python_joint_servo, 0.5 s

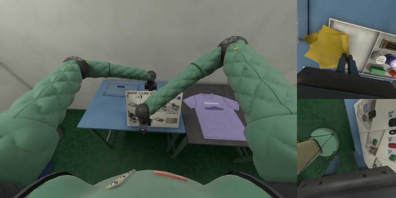R joints 94 18 -125 130 -111 62 32, 444 28 123, 0 0 -100, 100 -9 0, 45. L joints 84 18 -112 81 -93 65 62, 833 -22 73, 0 0 -100, -6 -100 0, 9. Torso joints 816. Base. Head 0 48. Camera 146 0 773, 66 0 -75, 0 -100 0
right.servo_j([1.645, 0.306, -2.187, 2.273, -1.936, 1.080, 0.563])
right.gripper.move(0.045)
left.servo_j([1.463, 0.307, -1.950, 1.406, -1.623, 1.142, 1.077])
left.gripper.move(0.009)
torso.move(0.816)
base.move(0.000, 0.000, 0.000)
head.move(-0.002, 0.839)

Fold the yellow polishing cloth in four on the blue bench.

left.servo_j([1.417, 0.217, -1.949, 1.323, -1.639, 1.128, 1.096])
left.gripper.move(0.005)
